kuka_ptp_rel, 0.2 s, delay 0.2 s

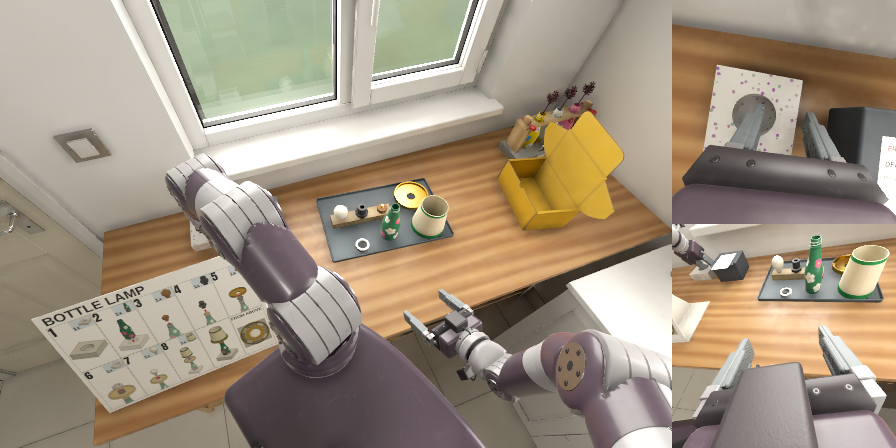R joints -27 25 82 69 -54 -60 3, 324 127 146, 15 87 -47, 99 -17 0, 94. L joints 93 67 29 59 91 12 65, 79 734 37, 18 43 -89, 91 -41 -1, 55. Torso joints 903. Base. Head 50 56. Camera -14 59 897, 36 43 -83, 76 -64 0

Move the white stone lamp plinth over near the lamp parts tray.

R: PTP_REL {A1 -0.05, A2 0.00, A3 -0.01, A4 -0.01, A5 0.04, A6 0.03, A7 0.02}
L: PTP_REL {A1 0.06, A2 0.42, A3 -0.75, A4 0.31, A5 -0.50, A6 0.02, A7 0.45}
